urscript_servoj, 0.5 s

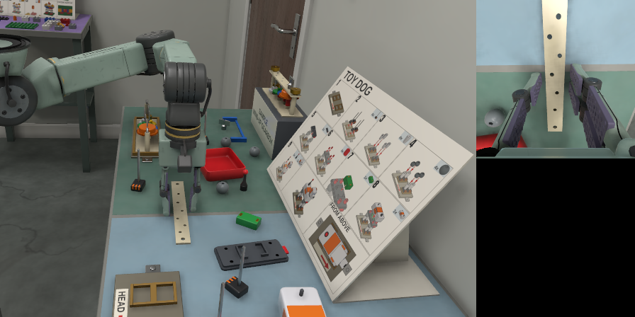R joints -17 99 79 121 77 95 1, 518 -282 20, 0 0 -100, -96 27 0, 38. Torso joints 544. Base. Camera 276 -950 497, 42 78 -46, 90 -43 10
servoj([-0.3035, 1.7245, 1.3714, 2.1035, 1.3387, 1.6621, 0.0155])
rq_move(174)
set_torso([0.544])
set_base([0.000, 0.000, 0.0000])

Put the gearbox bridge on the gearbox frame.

servoj([-0.3040, 1.7240, 1.3721, 2.1037, 1.3399, 1.6614, 0.0159])
rq_move(255)
